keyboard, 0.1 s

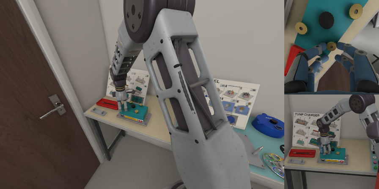R -132 441 510, 0 100 1, 21 1 -98, 22, tips 18 -19 147, 18 19 147, -18 16 147, -18 -16 147. Base. Head -18 33. Camera 541, 0 54 84, 100 0 0

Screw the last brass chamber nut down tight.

> w2 e6 x17 thumb 0 6 -3 index 0 -9 -5 middle 0 -9 -4 ring 0 8 -4
